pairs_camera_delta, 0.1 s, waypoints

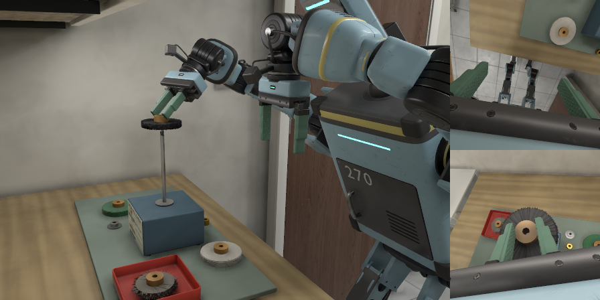R -156 -93 978, -52 76 -39, -74 -18 65, 32. L 113 -19 800, -1 97 25, -44 -23 87, 110. Base. Camera 507, 1 -97 -25

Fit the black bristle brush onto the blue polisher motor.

R: position x=+0 y=+12 z=+3 rotation rx=+0.1 ry=-0.3 rz=+0.0 grip=-9 | L: position x=+1 y=+0 z=+0 | base forward=+0 left=+0 turn_left=+0.0
